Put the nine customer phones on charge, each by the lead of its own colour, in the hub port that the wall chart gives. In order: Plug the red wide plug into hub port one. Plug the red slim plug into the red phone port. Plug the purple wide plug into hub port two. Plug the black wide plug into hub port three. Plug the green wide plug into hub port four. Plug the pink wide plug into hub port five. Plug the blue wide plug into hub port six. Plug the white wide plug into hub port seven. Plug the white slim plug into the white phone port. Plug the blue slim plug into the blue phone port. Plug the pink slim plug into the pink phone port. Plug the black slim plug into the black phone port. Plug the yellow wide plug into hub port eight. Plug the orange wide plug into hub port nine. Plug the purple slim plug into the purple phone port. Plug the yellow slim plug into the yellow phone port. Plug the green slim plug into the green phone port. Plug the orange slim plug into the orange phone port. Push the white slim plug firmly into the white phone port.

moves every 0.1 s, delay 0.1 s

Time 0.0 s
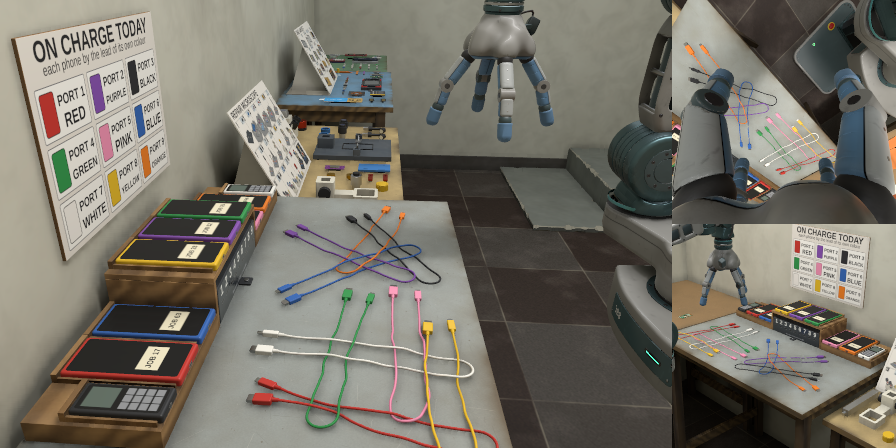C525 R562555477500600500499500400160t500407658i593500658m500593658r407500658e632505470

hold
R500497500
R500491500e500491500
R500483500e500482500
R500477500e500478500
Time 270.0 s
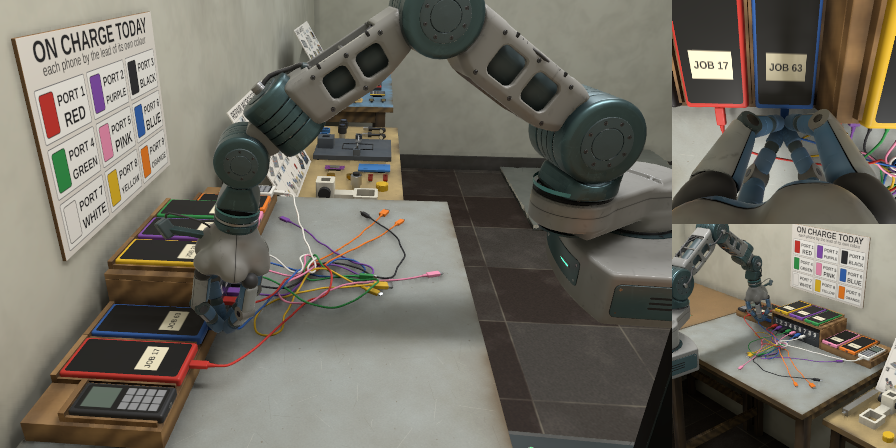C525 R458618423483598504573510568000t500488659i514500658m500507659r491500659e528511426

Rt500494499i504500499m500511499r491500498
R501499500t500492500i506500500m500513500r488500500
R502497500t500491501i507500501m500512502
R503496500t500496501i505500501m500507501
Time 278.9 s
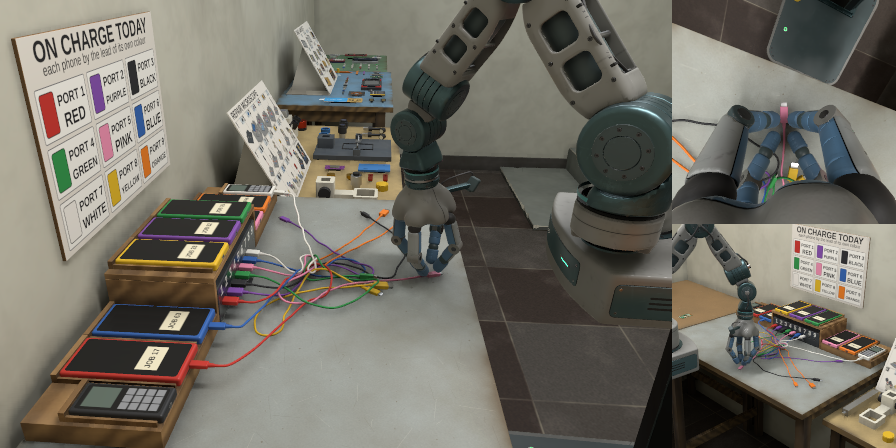C525 R541623477513599504452510413021t500480658i520500657m500520658r480500658e561498447

R500506501e499506502
R501505500
R500503500
hold
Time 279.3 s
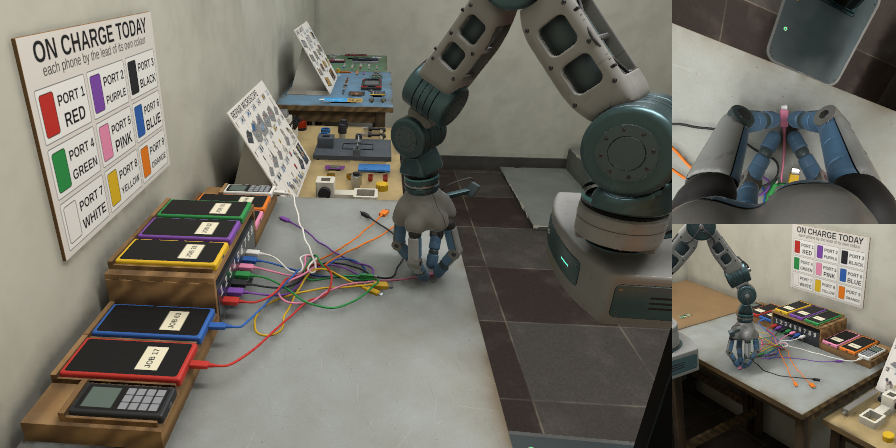C525 R541626477513599504452510413021t500480658i520500657m500520658r480500658e560500448

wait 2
Rt500505500i495500500m500495500r506500500
hold
Rt500505500i495500500m500495500
Rt500506500i495500500m500495500r506500500
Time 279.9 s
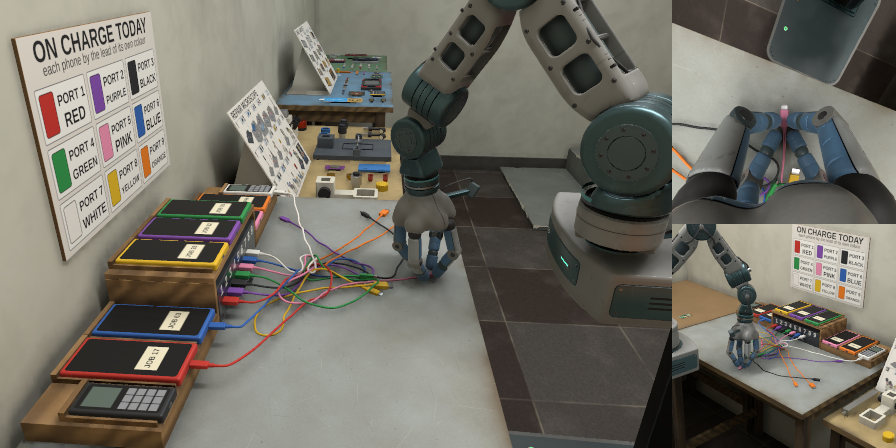C525 R541626477513599504452510413015t500483658i517500658m500517658r483500658e560500448

Rt500506500i495500500m500495500r506500500
Rt500506500i495500500m500495500r506500500
Rt500501499i499500499m500494499r506500499
R500501500m500494500r506500499
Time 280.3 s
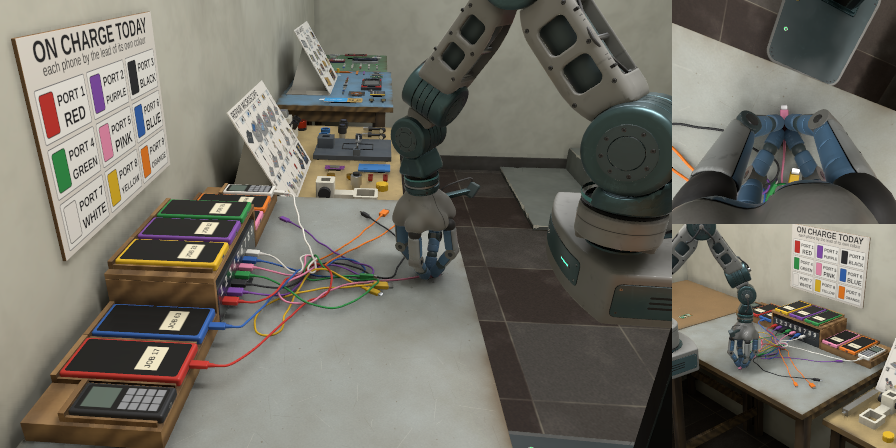C525 R541626477513599504452510413006t500487659i514500659m500513658r488500659e560500448

R500502500t500505498i496500498m500497499r504500498
Rt500514494i482500491m500485491r517500490
Rt500511495i485500493m500489492r513500492
Rt500512494i484500492m500489493r513500492
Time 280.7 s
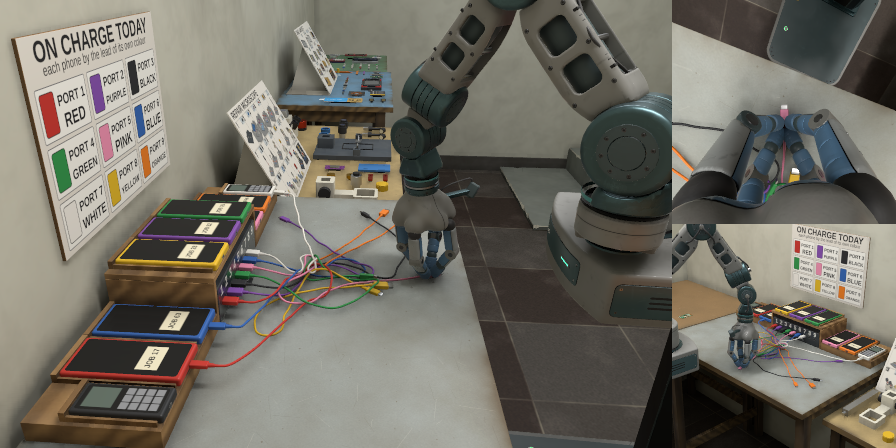C525 R541626477513599504452510413003t500487659i514500658m500509658r491500658e560500448

Ri483500492m500488493r514500492
Rt500513493i482500491m500487492r515500491
Rt500514493i481500490m500486492r516500491
Rt500515492i480500489m500484490r518500489
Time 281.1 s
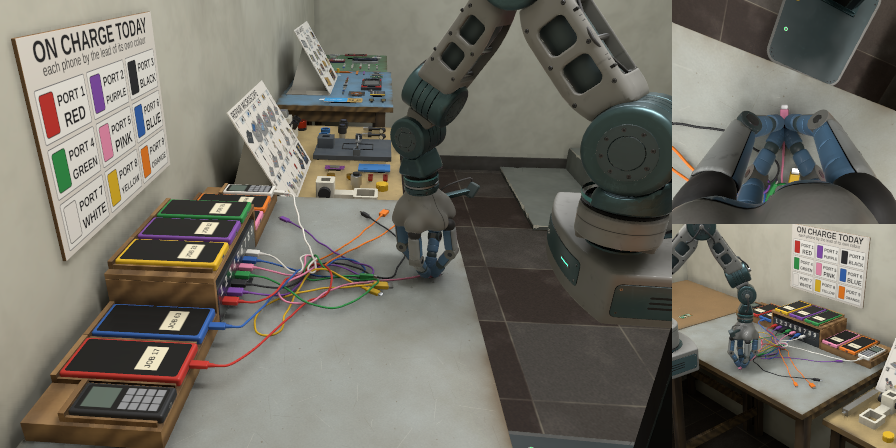C525 R541626477513599504452510413003t500487659i514500659m500509657r491500658e560500448

Rt500516492i479500488m500483490
Rt500517491i478500487m500482489r520500487
Ri476500486m500481488r521500486
Rt500518490i475500485m500480487r522500486
Rt500519489i474500484m500479486r523500485
Ri473500483m500477485r524500484
Rt500520488i472500482m500477484r525500483
Rt500521487i471500481m500476483r526500482
Rt500522487i470500481m500475483r527500481
Rt500522486i469500479m500474481r528500480
Rt500523486i468500479m500473481r529500479
Rt500524485i467500477m500472479r530500478
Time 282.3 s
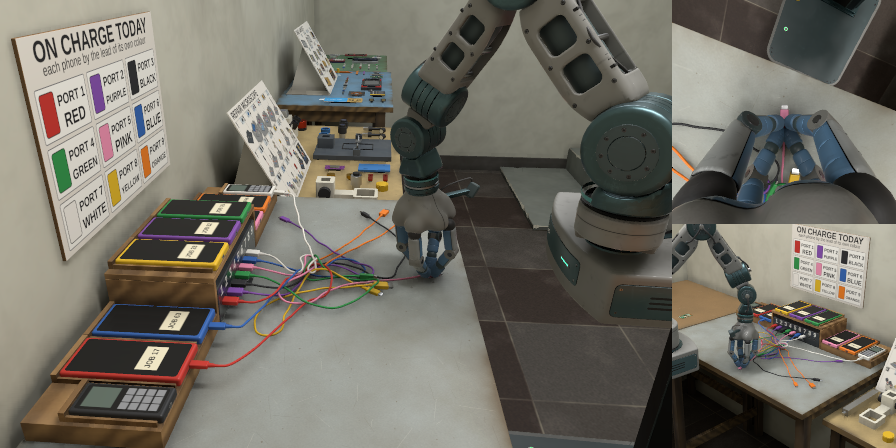C525 R541626477513599504452510413002t500487659i514500659m500509657r491500658e560500448

Ri466500477m500471479r531500477
Rt500525484i465500475m500470478r532500476
Rt500526483i464500474m500469477r533500475
R500499500t500527483i463500473m500468476r534500474
R500497500t500527482i462500472m500467475r535500473
R500493500t500528481i461500471m500466473r536500471
R500489500
R500488501500504500500
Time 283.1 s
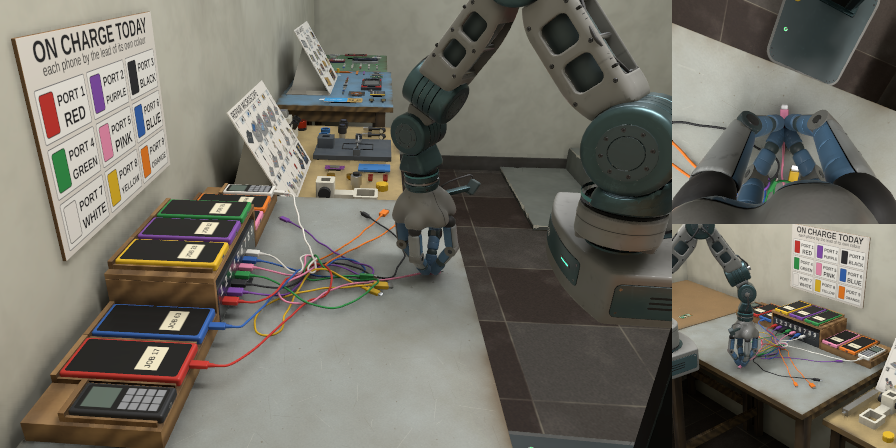C525 R541624477513599504452510413002t500487659i514500659m500509657r492500658e561499448

R498489504500509499500
R496490507500513499500
R494488509500517500500
R494487509500519500500
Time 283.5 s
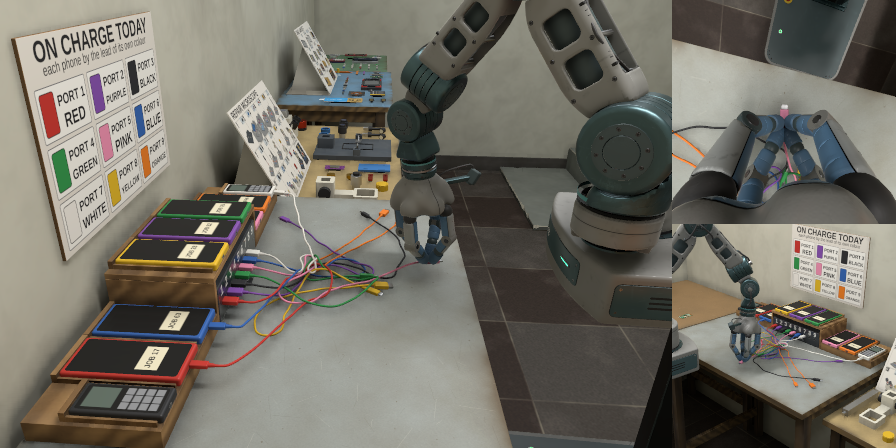C525 R540619479514599502440511421002t500487659i514500659m500509657r492500658e562497447

R494487510500519500500
R494488510500519500500
R494489510501519500500
R493490511501519500500
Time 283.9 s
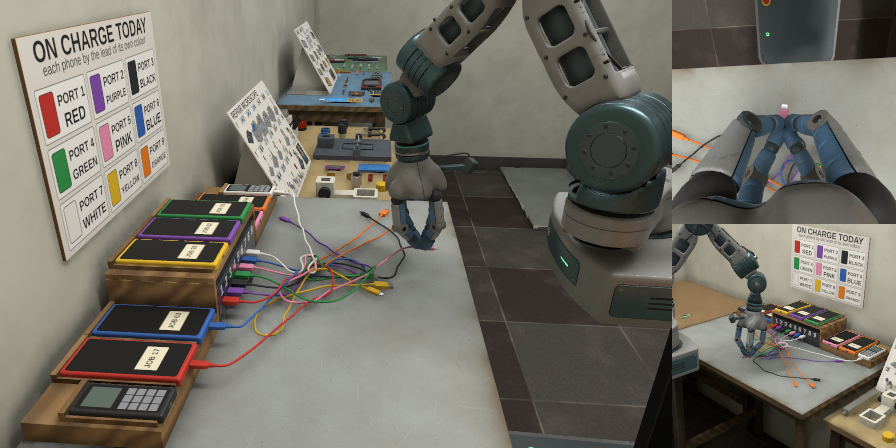C525 R538613483514599499420511442002t500487659i514500659m500509657r492500658e562495449

R492491511500519500500
R491492511500519500500
R490494511500519499500
R490495511500519499500
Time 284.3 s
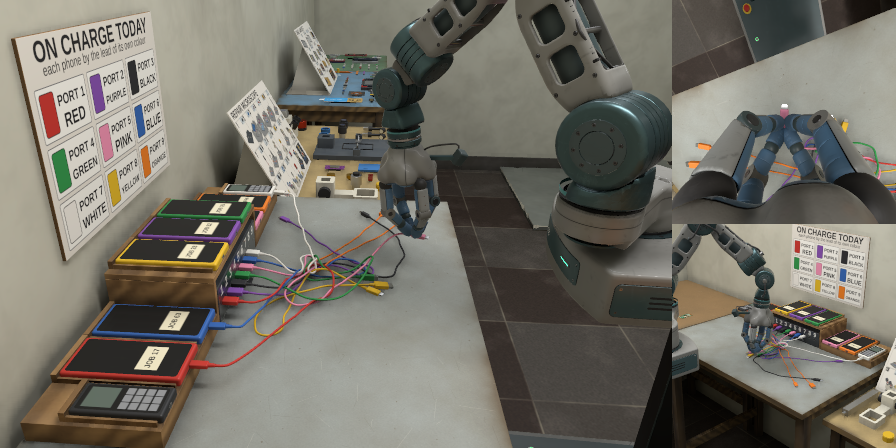C525 R534609487514599495406511467002t500487659i514500659m500509657r492500658e561495452

R489496513500519500500
R489496513500519500500
R489497512500519500500
R489497512500519500500
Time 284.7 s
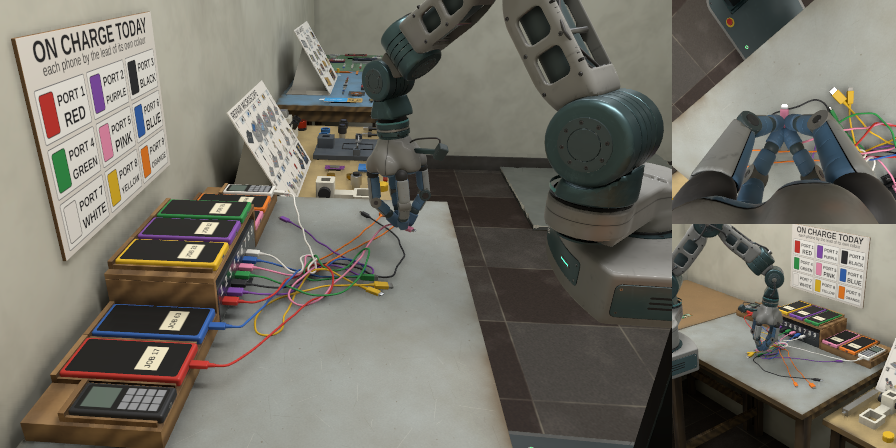C525 R529608493513599492401513495002t500487659i514500659m500509657r492500658e558496456

R489496512500519500500e496506508
R489496512500519500500
R489497512500519500500
R488497512500519500500
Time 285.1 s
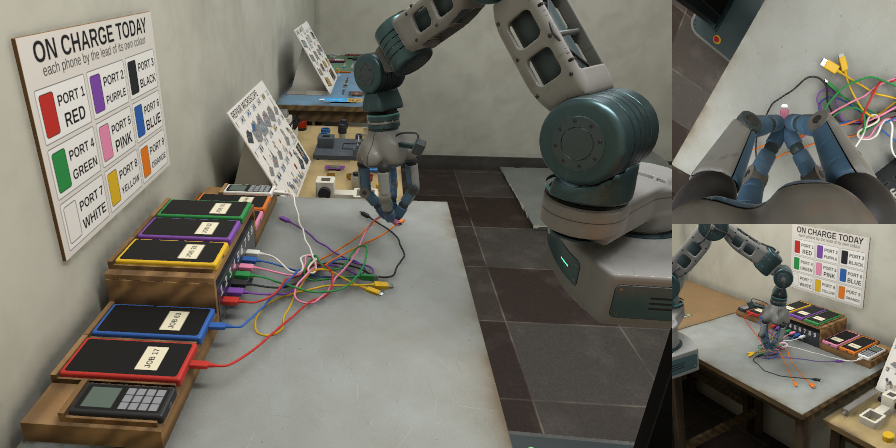C525 R524606498510599488404513523002t500487659i514500659m500509657r492500658e556499461

R489496513500519500500
R489496512501519500500
R489496512500519500500
R489497512500519500500
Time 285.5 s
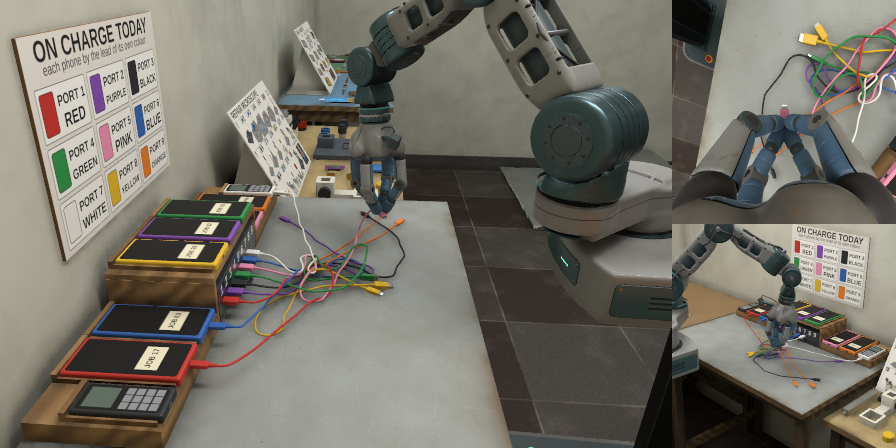C525 R519604503508599486414513550002t500487659i514500659m500509657r492500658e554500465

R489497512500519500500
R488497511500519500500
R488498510500519500500
R487501509500519500500
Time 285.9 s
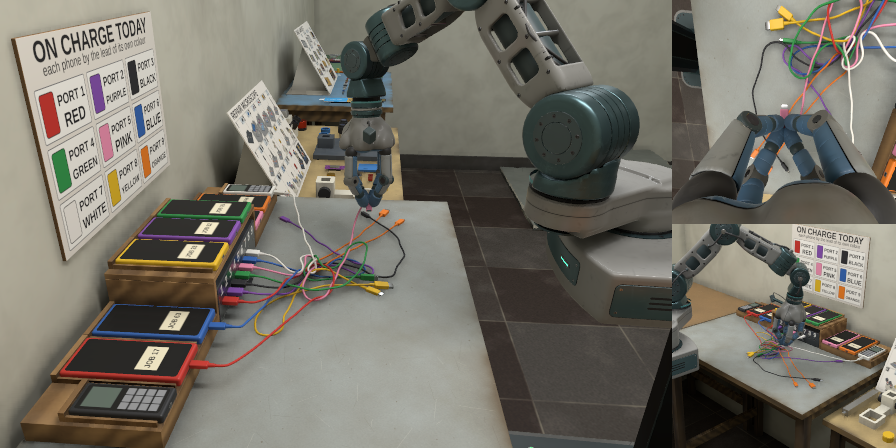C525 R514603508504599485432514572002t500487659i514500659m500509657r492500658e552502470

R487502508500519500500
R486502507500519500500
R486503506500519500500
R485504505499519500500
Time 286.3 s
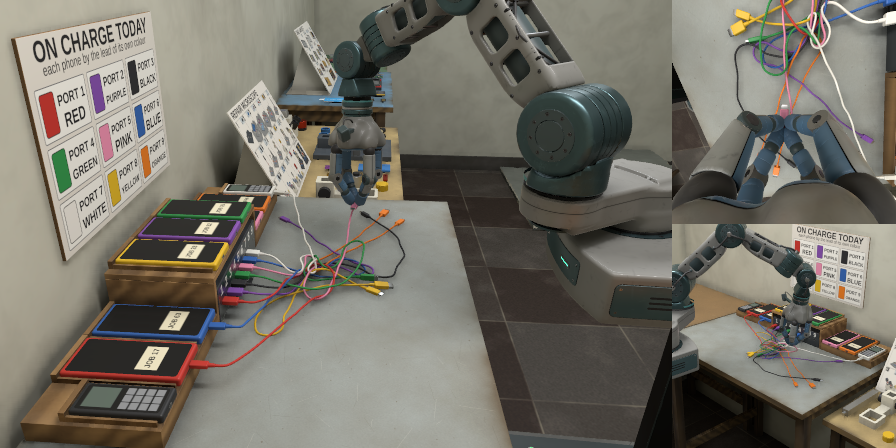C525 R508604511500599484456514588002t500487659i514500659m500509657r492500658e550504474

R485505505499519500500
R485505505500519500500
R485505505500519501500
R485505505500519501500e496508504
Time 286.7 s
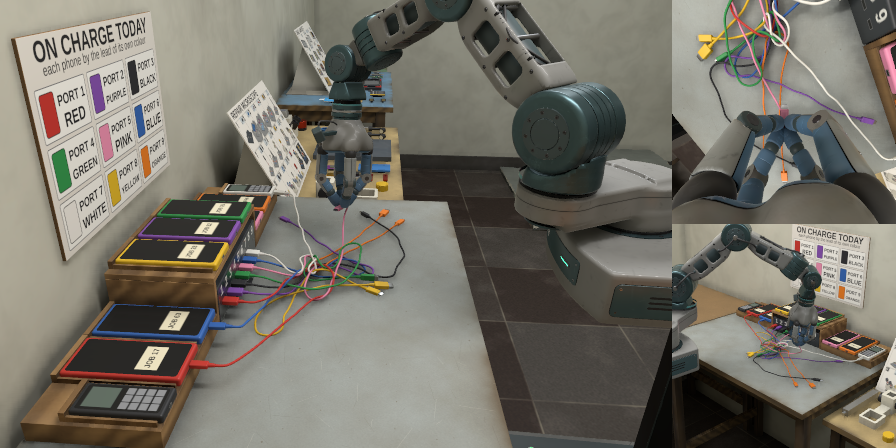C525 R501606513496599484483515597002t500487659i514500659m500509657r492500658e547506478

R485505505500519500500
R485504504500519500500
R485505504500519500500
R485505505499519500500
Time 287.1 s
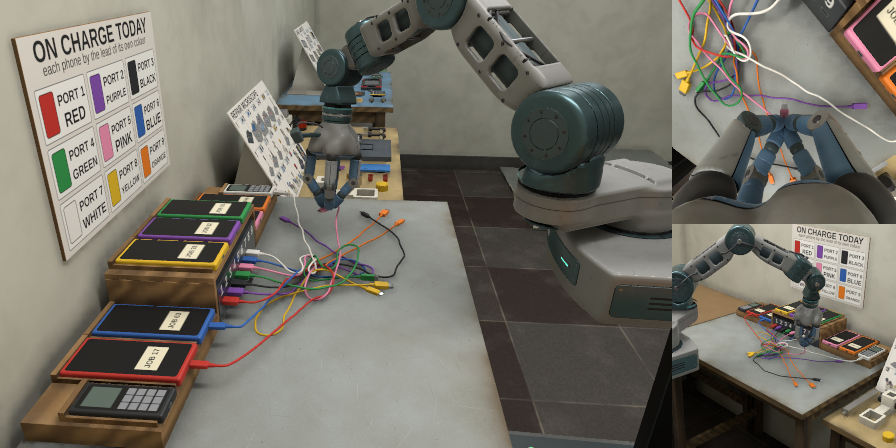C525 R495608515492599485511516598002t500487659i514500659m500509657r492500658e545509480

R484505504499519501500
R484505504500519501500
R483506503500519500500
R481508503500519500500
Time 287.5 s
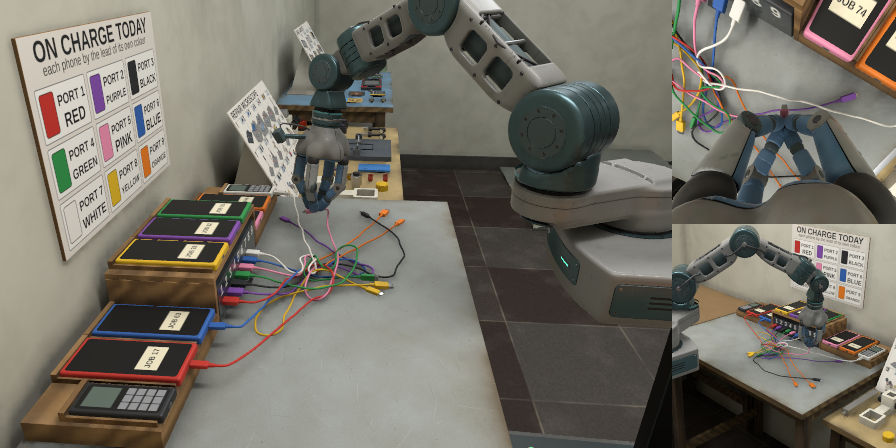C525 R488610517488598487539516591002t500487659i514500659m500509657r492500658e542512482

R478509502500519500500
R477510501500519501500
R476511499500519501500
R477510499500516501500
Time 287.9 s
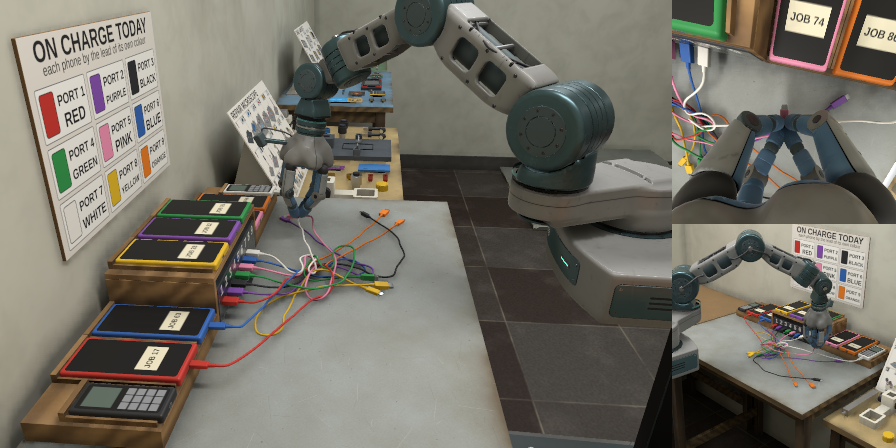C525 R478615518485598491563517576002t500487659i514500659m500509657r492500658e537516483

R481508500500512500500
R488505500500508500500
hold
R500500500500501501500
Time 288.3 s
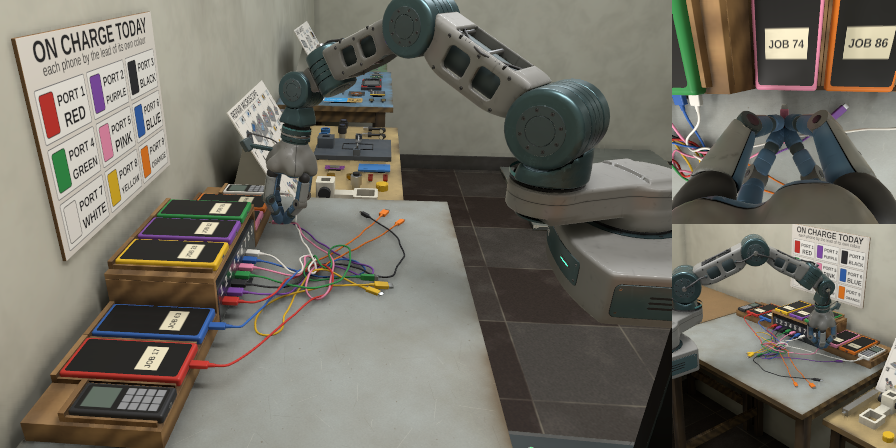C525 R471618517484598493574517565002t500487659i514500659m500509657r492500658e532520483

hold
R500500500
R496499500503499500500
R490499501507497500500
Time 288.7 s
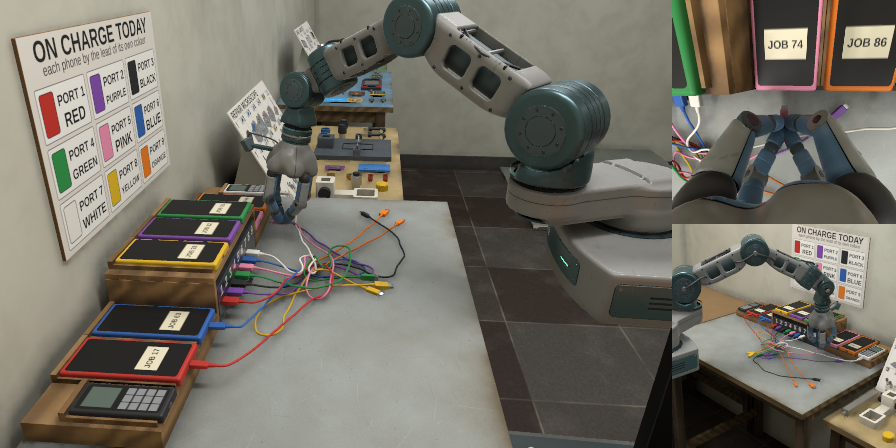C525 R471618518483598493574517564002t500487659i514500659m500509657r492500658e533520483

R487499500507497500500
R490500500504498500500
R494500501502499501500e498506496
R497500501e499505497
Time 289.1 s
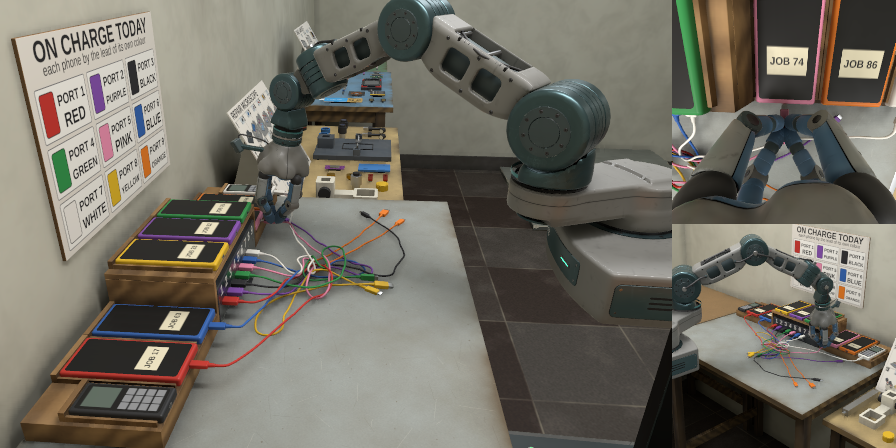C525 R467618518483599500572512568002t500487659i514500659m500509657r492500658e530521480

R497499500
hold
hold
R498499500
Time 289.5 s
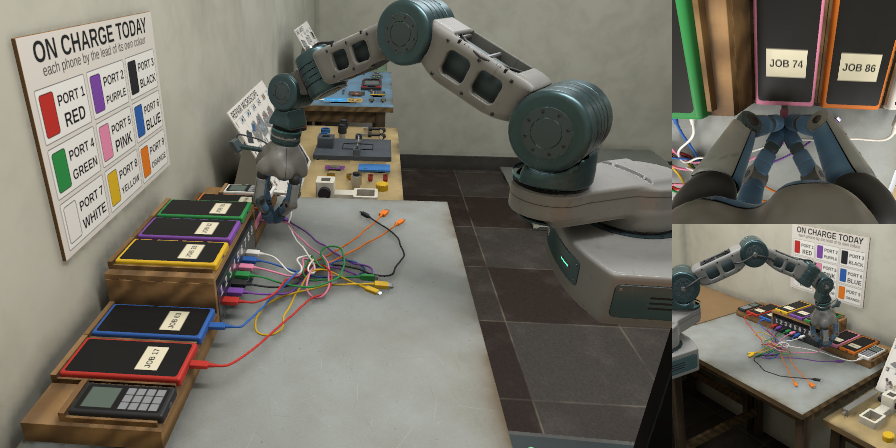C525 R466618518483599500572512568002t500487659i514500659m500509657r492500658e530522480

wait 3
R497499501
R496499501
R495499501
hold
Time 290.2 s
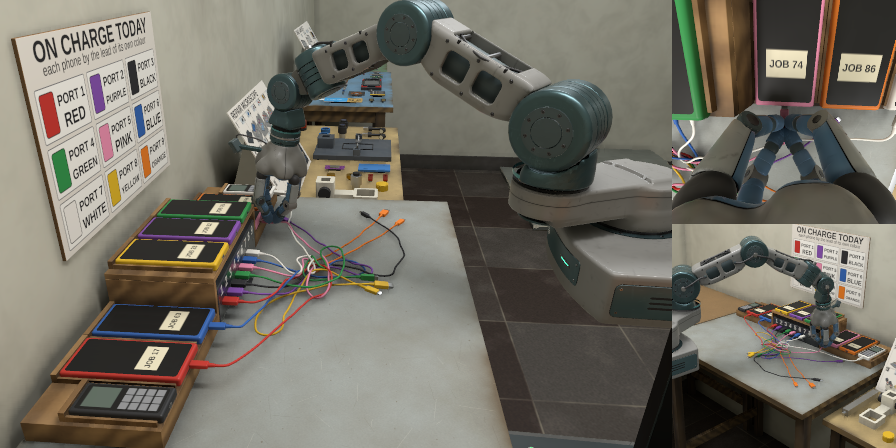C525 R466618518483599500572512568002t500487659i514500659m500509657r492500658e530522480

hold
R495500500
hold
R495499500
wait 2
R495500500501500503500
R496502500501500508500
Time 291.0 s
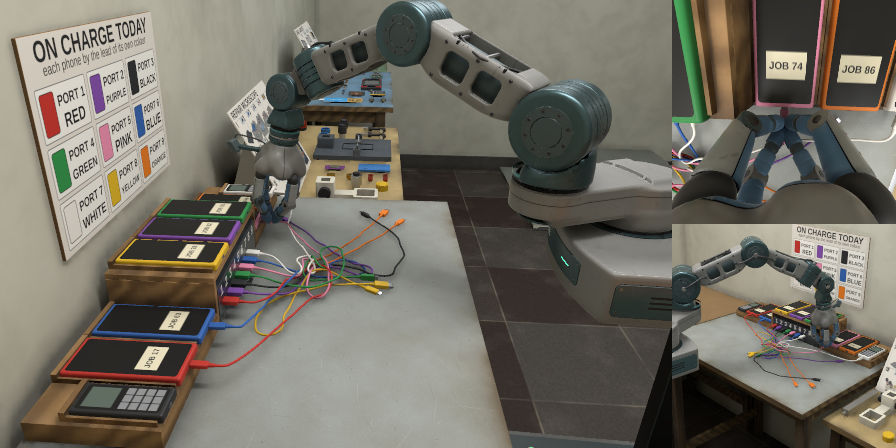C525 R466618518483599500572512568002t500487659i514500659m500509657r492500658e529523480

R495501501
R494499501500499498500
R493497501500499492500
R492496500500500490500
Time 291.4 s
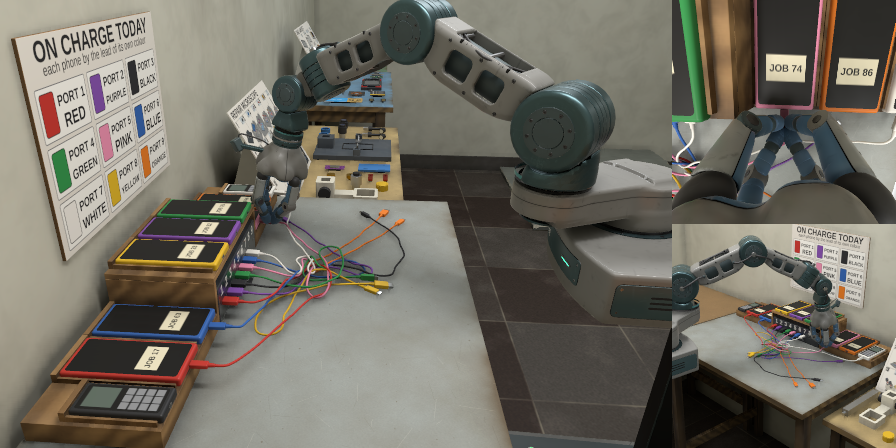C525 R465618518480598501572514568002t500487659i514500659m500509657r492500658e530522480

R494498500
R497500500500500504500
R498501500501500508500
hold
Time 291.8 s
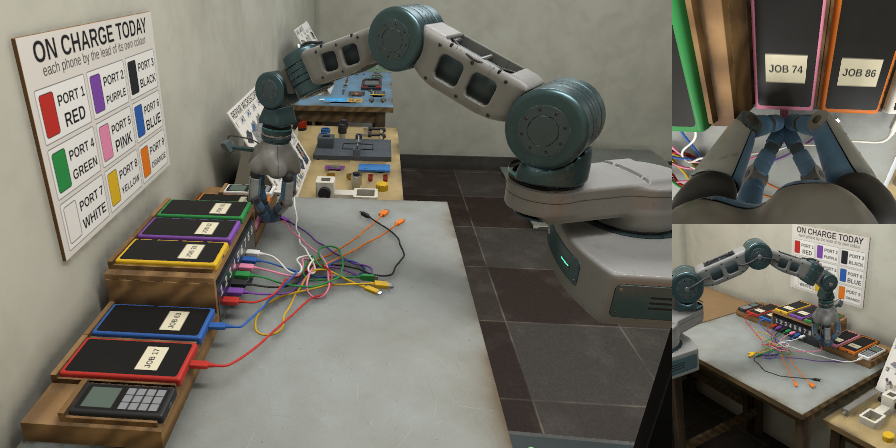C525 R465617518488599500573509568002t500487659i514500659m500509657r492500658e527524481

hold
R496500500500499502500
hold
hold
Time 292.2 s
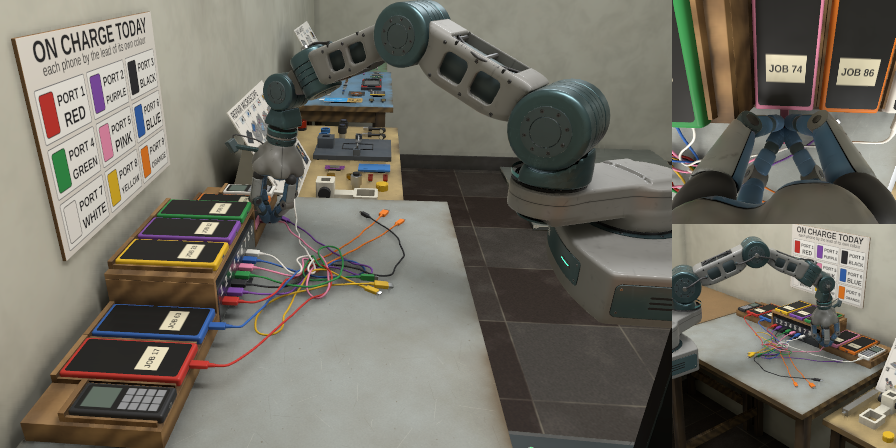C525 R465618518484599501572512568002t500487659i514500659m500509657r492500658e529523480

R499500500500500500500
hold
Rt500521486i470500479m500475481r526500480
R500500500500499501500t500505494i490500492m500495494r506500493
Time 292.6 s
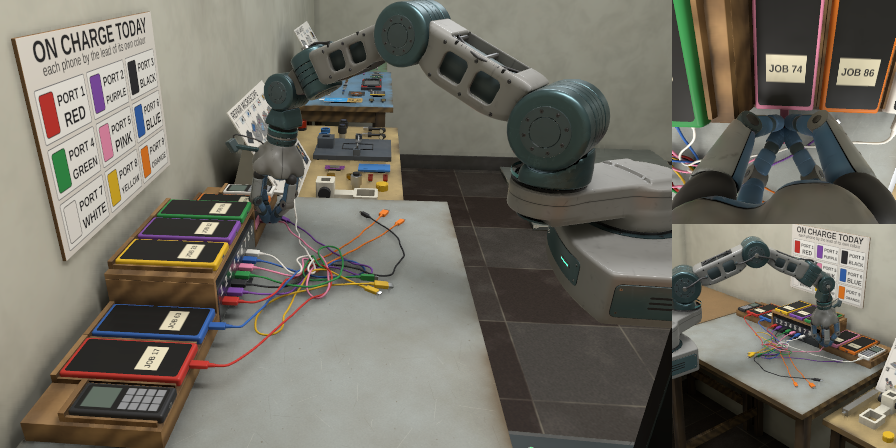C525 R465618518484599501572512568002t500487659i514500659m500509657r492500658e529523480

Rt500494498i504500498m500509500r490500499
R500499500t500492499i507500499m500511501r489500500
R501497499t500492500i507500500m500509502
R503496499t500493501i505500501
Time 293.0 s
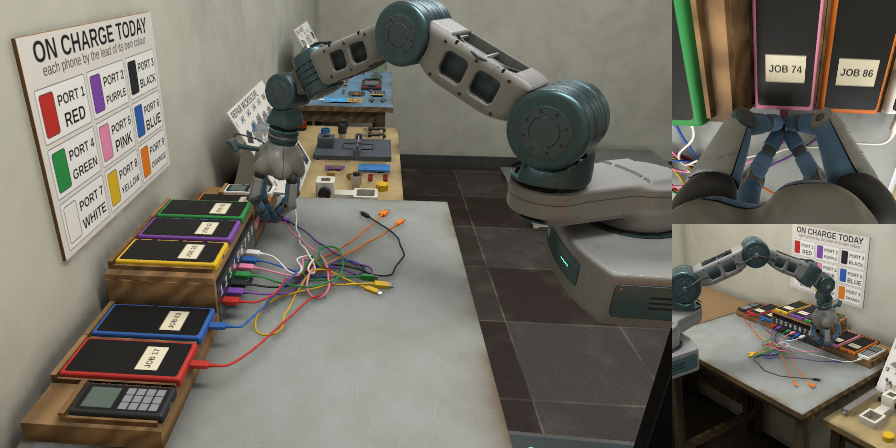C525 R465617519483598500572513568012t500484656i516500656m500515656r485500656e529523481

R504492498r498500501
R505488498t500497501
R508483499t500500501
R510482500t500502500
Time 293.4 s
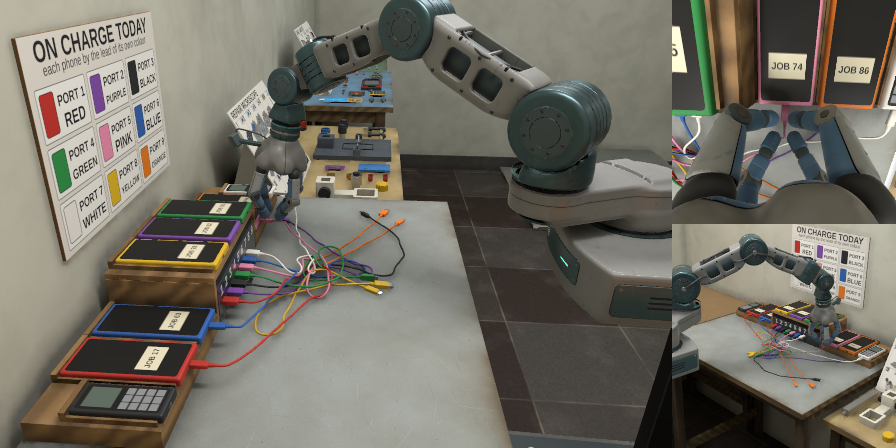C525 R466614518483598500572512569023t500477657i520500657m500519657r480500657e531520479

R506488500t500503500i499500500
R502496500
R500500501
hold
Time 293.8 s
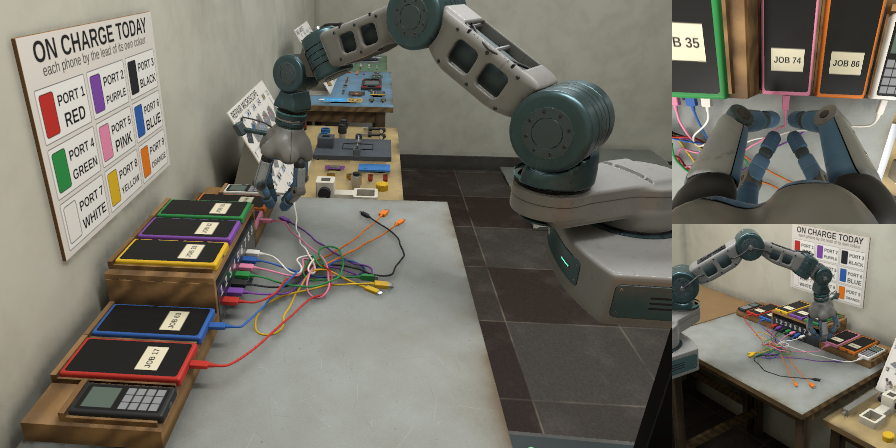C525 R469609518483598500572512569021t500479658i520500657m500519657r480500658e533516478

hold
hold
R508493504500505499500t500501500r501500500
R517486508500511498500
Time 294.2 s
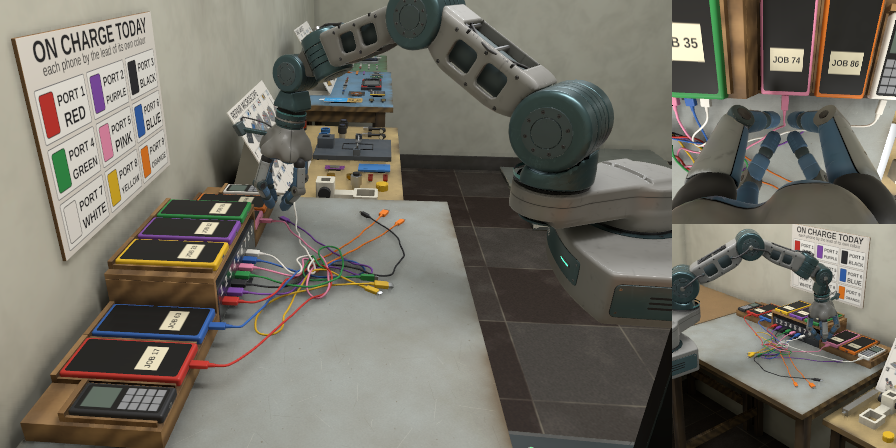C525 R469609518483599500572512568021t500480658i520500657m500519657r480500658e533516478

R525482511500515498500
R529483513500517497500
R530488514499518496500
R531494515499519496500
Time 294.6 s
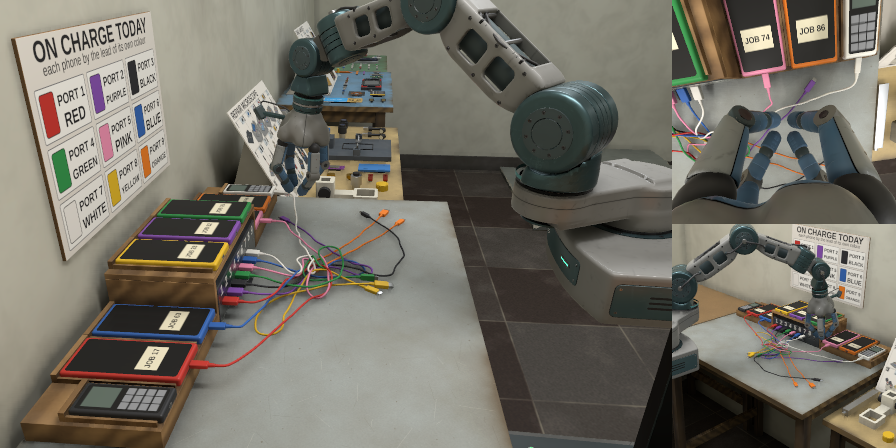C525 R480602523487599504586510550020t500481658i520500657m500520657r481500658e538510477

R531500515499519496500
R531503515498519497500
R531507515498519497500
R531509515498519497500
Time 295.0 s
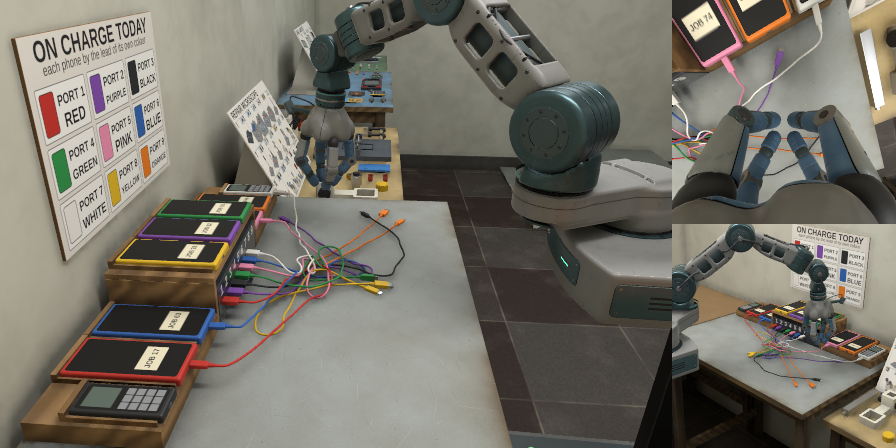C525 R494602530493600504597506523020t500481658i520500657m500520657r481500658e543507478

R530512514498518497500e507505508
R531517515498518497500
R531524515498518497500
R529529515498518498500
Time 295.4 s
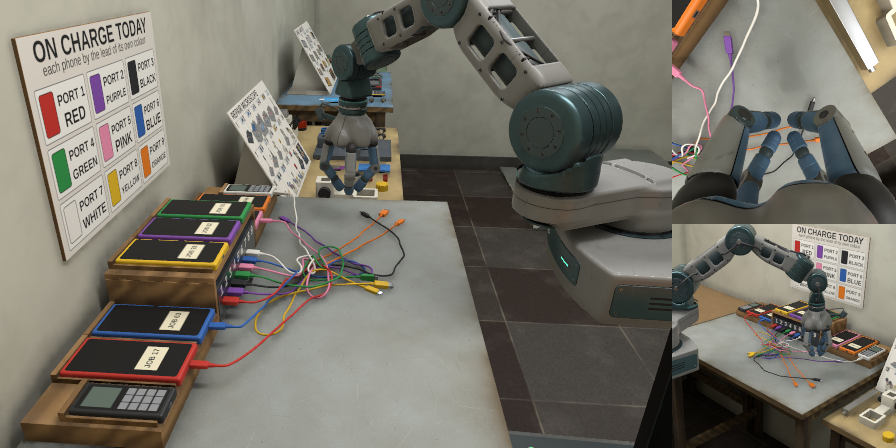C525 R507608536498600502600503495020t500481658i520500657m500520657r481500658e546509482

R524527512498515498500
R518521508499511499500
R510512504500506499500
R504504501
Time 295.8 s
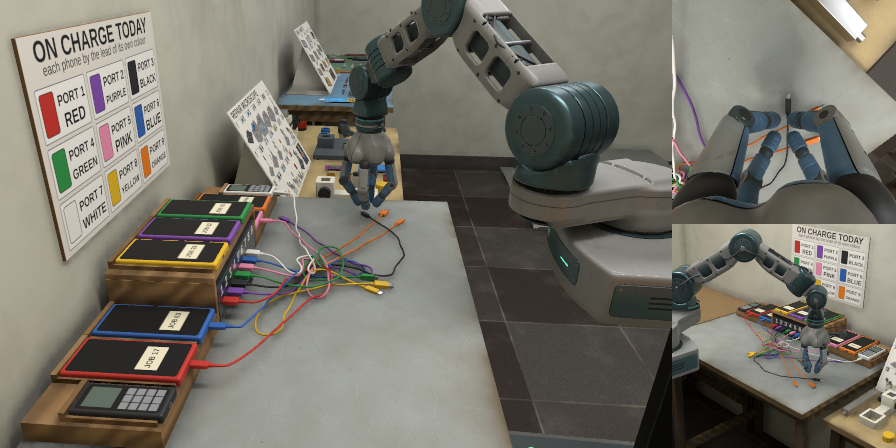C525 R517619540500600500597500475020t500481658i520500657m500520657r481500658e548513489

R500500500500500500500
hold
hold
R498506504
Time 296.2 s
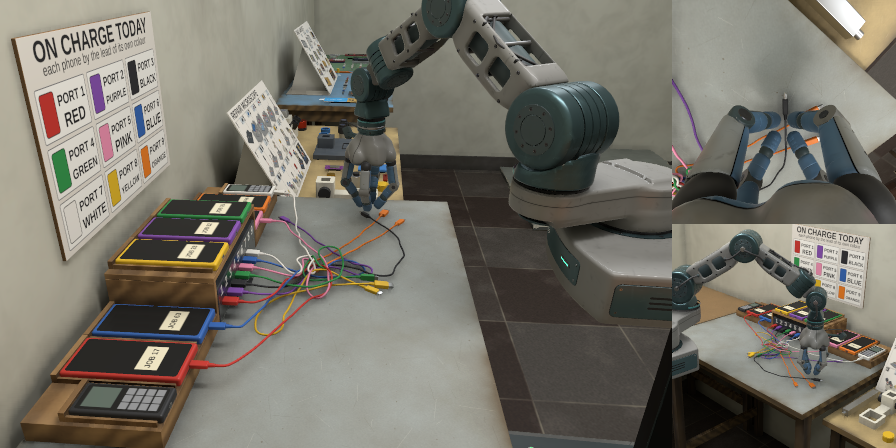C525 R517619541500600500597500474020t500481658i520500657m500520657r481500658e548513489

R497512508
R498512508
R499509504
R499507501
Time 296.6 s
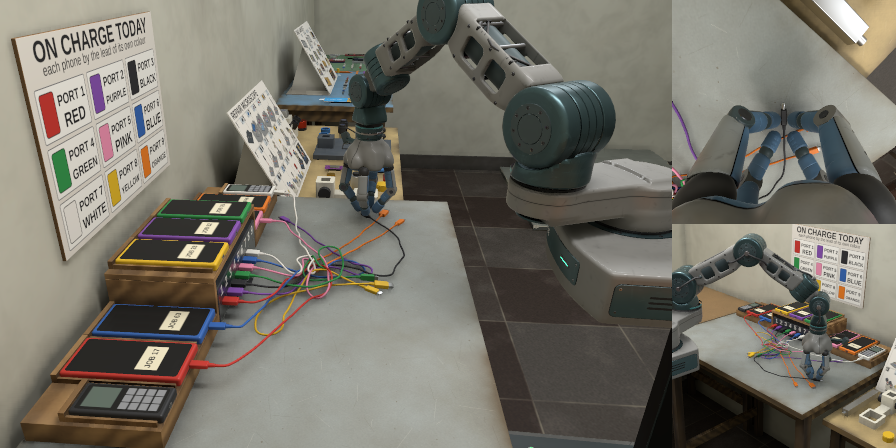C525 R516623543500600500597500475020t500481658i520500657m500520657r481500658e547516492

R499507501
R500506501
R500504500
R500503500
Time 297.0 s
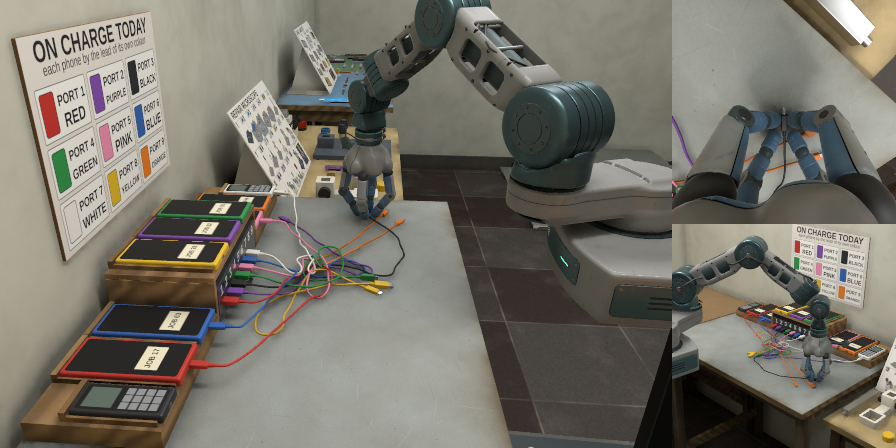C525 R516626543500600500597500475020t500481658i520500657m500520657r481500658e546518494

R500501500
hold
hold
Rt500505500i495500500m500495500r505500500
hold
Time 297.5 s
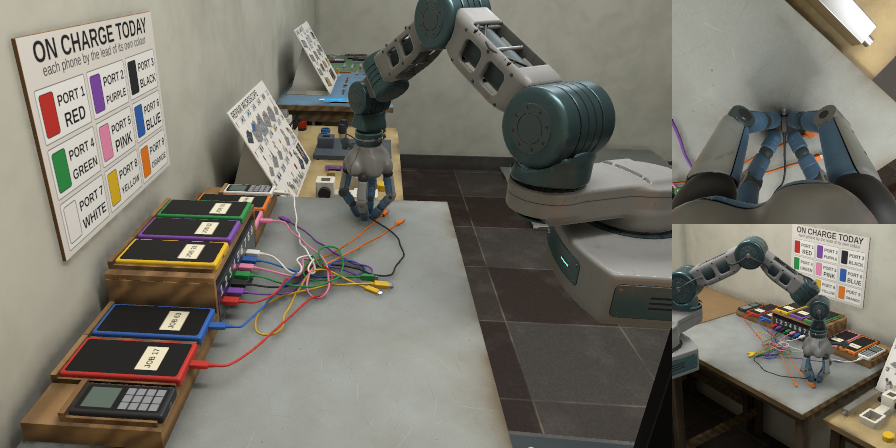C525 R516626543500600500597500475020t500481658i520500657m500520657r481500658e546518494

Rt500505500r505500500
Rt500499500i501500500m500499500r506500500
R500501500t500510495i485500493m500486493r514500493
R500502500t500519489i472500483m500473483r526500483
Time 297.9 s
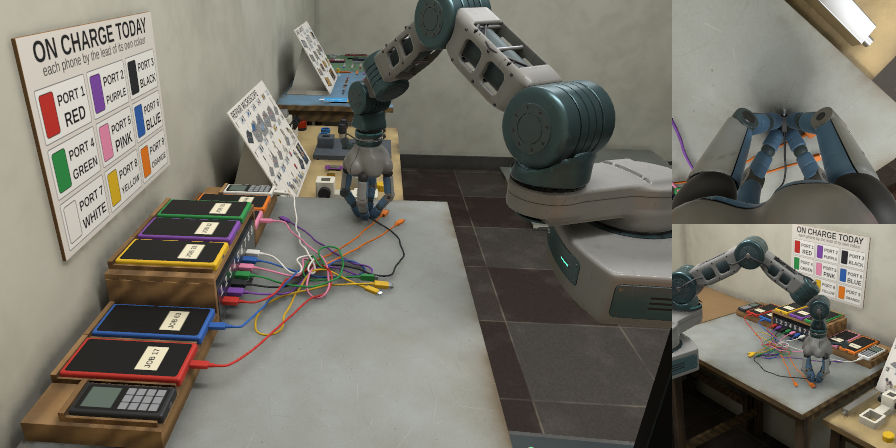C525 R516626543500600500597500475014t500483658i518500658m500517658r485500658e546518494

Rt500523486i466500477m500468478r530500477
Rt500522486i465500475m500467476r532500476
Rt500519488i470500478m500473480r527500480
Rt500520487i469500477m500473480r527500479
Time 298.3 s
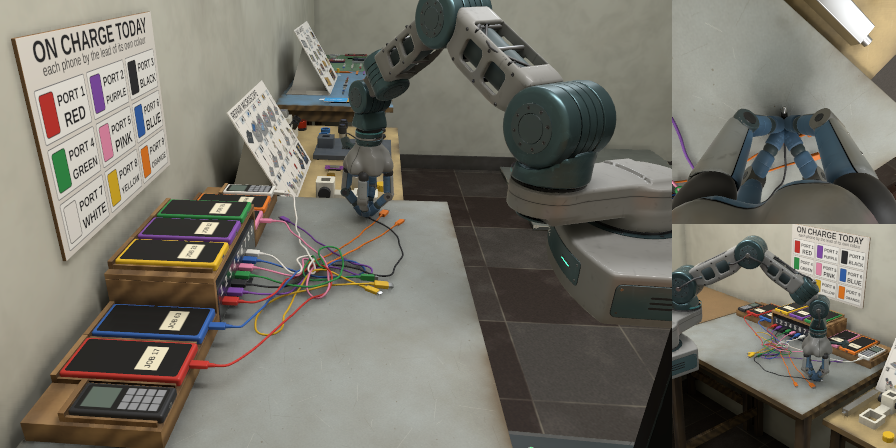C525 R516626543500600500597500475002t500489655i513500656m500509654r492500654e546518494

Ri468500476m500472479r528500478
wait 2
R500499500
R500497500
R500493500
